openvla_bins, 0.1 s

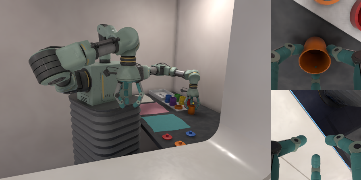R -28 51 735, -1 97 24, 74 -16 65, 39, tips 0 -28 146, 24 14 146, -24 14 146. L 424 130 1416, -1 97 24, 21 -23 95, 47, tips 0 30 146, 28 -17 146, -27 -16 146. Base. Camera 1396, 1 -97 -24

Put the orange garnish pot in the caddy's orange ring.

128 128 128 128 128 128 71 128 128 128 128 128 128 128 128 128 128 125 127 128 128 128 59 128 128 128 128 128 128 128 128 128 128 128 128
